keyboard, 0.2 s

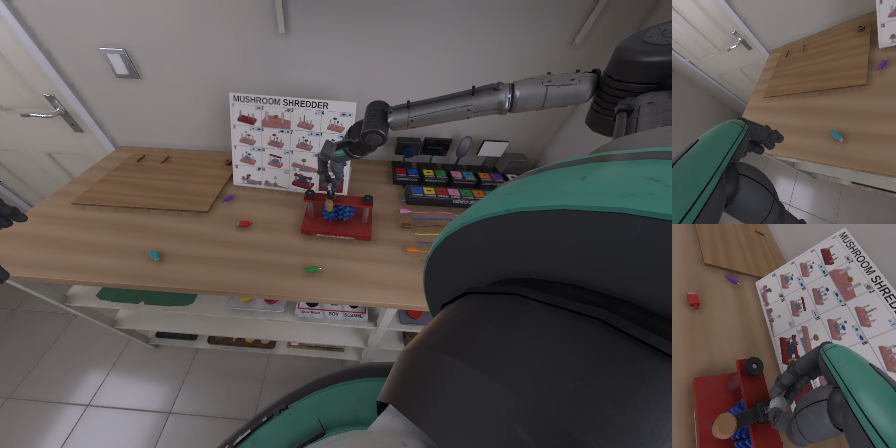R -6 374 486, -2 100 0, -67 -2 75, 7, tips 15 34 124, 24 56 125, 6 57 124, -10 43 56, -22 42 51. L -435 245 182, 0 100 0, 60 0 -80, 96, tips 15 12 123, 21 -106 124, 4 -106 125, -13 -107 122, -28 -104 102. Base. Head -37 46. Camera 525, 2 74 67, 100 -2 0

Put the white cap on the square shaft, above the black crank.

R> f5 x7
